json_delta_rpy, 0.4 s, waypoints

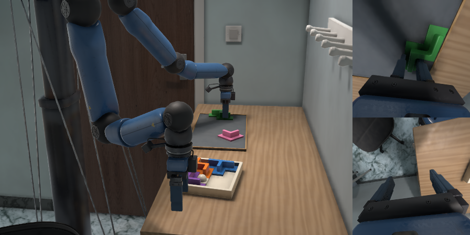R 399 -446 135, 0 0 -100, 0 100 0, 94. L 469 603 33, 0 0 -100, -1 100 0, 30. Base. Camera 560 -1437 682, -16 94 -31, 99 16 -2

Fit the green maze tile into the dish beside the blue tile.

{"right": {"position": {"x": 0.0, "y": -0.2, "z": -0.1}}, "left": {"position": {"x": 0.2, "y": 0.1, "z": 0.0}, "rotation": {"roll": 0.1, "pitch": -0.1, "yaw": 0.0}, "grip": 0.00}}
